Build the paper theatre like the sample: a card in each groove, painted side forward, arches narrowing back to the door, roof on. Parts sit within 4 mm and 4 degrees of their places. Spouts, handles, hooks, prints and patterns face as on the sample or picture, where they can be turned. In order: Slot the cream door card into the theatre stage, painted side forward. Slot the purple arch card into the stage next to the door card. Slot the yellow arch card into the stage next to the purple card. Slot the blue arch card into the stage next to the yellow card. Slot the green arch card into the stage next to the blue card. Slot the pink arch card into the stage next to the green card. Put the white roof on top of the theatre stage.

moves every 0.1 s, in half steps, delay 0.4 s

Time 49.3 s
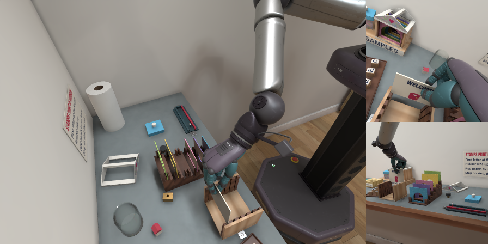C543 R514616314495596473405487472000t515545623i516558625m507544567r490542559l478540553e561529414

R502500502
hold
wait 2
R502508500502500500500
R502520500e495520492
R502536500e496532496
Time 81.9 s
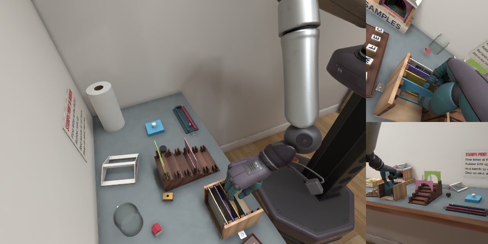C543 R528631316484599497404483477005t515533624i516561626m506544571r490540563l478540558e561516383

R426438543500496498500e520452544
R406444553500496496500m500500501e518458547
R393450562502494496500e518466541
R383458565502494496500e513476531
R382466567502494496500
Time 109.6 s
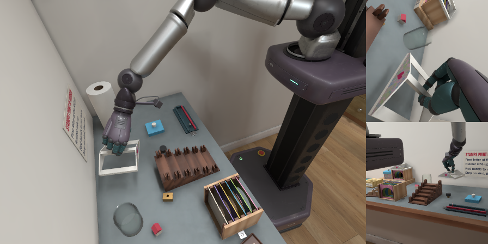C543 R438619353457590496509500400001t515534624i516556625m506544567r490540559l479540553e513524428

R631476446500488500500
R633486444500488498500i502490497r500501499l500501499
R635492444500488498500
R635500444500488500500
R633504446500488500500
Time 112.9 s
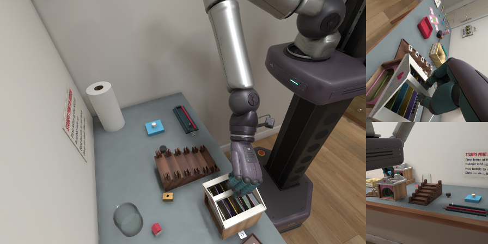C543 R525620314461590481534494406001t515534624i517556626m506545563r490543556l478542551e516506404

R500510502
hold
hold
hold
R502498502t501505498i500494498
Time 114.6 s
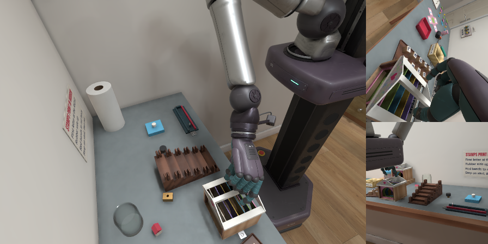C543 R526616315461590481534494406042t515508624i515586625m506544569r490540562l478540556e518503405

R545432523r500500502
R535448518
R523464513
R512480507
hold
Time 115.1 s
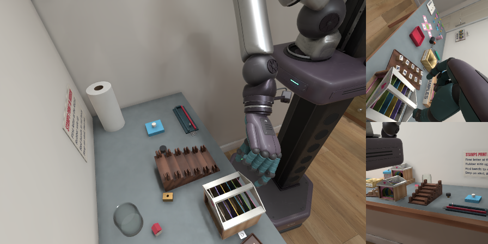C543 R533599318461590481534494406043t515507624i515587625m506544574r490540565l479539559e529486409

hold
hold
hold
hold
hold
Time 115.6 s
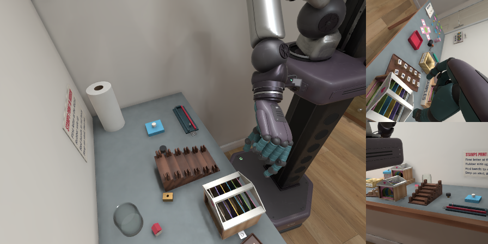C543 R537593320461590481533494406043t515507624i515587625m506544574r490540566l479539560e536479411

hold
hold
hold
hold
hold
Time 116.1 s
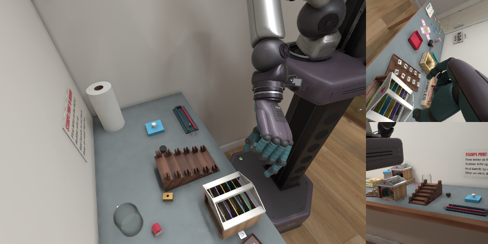C543 R537593320461590481534494406043t515507624i515587625m506544574r490540566l479539560e536479411

hold
hold
hold
hold
hold
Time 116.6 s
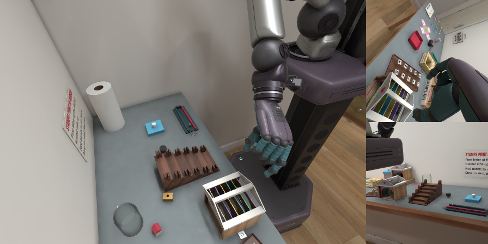C543 R537593320461590481534494406043t515507624i515587625m506544574r490540566l479539560e536479411

done
